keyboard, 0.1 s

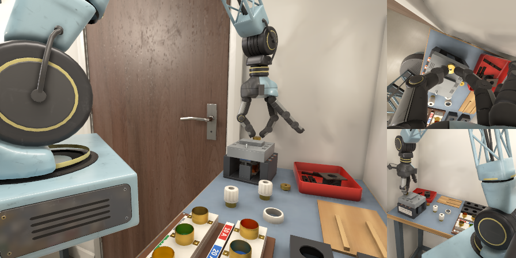R 214 124 699, 4 100 3, 99 -3 -15, 11, tips 0 -18 176, 30 124 157, 0 16 178, -30 123 159. Camera 264, 0 17 99, 100 0 0

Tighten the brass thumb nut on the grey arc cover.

> i1 q2 x11 thumb 0 1 0 middle 0 -1 0
